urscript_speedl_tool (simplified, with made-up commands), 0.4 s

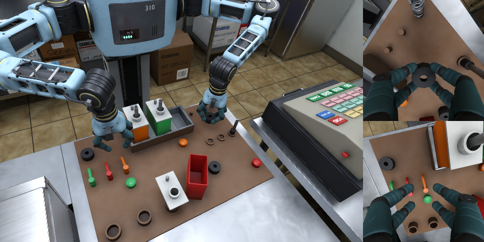R -143 555 391, 5 99 9, 96 -7 26, 32, tips 19 -24 131, 19 24 131, -19 24 131, -19 -24 131. L 170 630 584, 0 100 0, 94 0 -34, 20, tips 20 18 129, 19 -18 130, -19 -17 130, -19 18 130. Base. Camera 703, 7 75 66, 100 -9 0

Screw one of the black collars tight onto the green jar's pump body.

right: speedl(in_tool([0.081, -0.142, 0.084, 0.09, -0.03, -1.30]), a=5)
right: rq_move(164)
right: set_thumb([0.000, -0.005, 0.000])
right: set_index([0.000, 0.006, 0.000])
right: set_middle([0.000, 0.005, 0.000])
right: set_ring([0.000, -0.004, 0.000])
left: speedl(in_tool([-0.084, -0.091, -0.185, 0.01, 0.00, 0.39]), a=5)
left: rq_move(244)
left: set_thumb([0.000, 0.000, 0.000])
left: set_index([0.000, 0.000, 0.000])
left: set_middle([0.000, 0.000, 0.000])
left: set_ring([0.000, 0.000, 0.000])
set_base([0.000, 0.000, 0.000])
